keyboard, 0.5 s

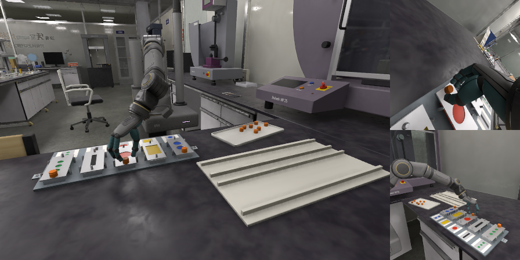R -198 265 515, -5 100 -4, -74 -6 -67, 27, tips 12 20 105, 18 58 105, 4 59 105. Base. Camera 1112, 0 35 94, 100 1 0

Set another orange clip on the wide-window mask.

> d83 r16 w63 q11
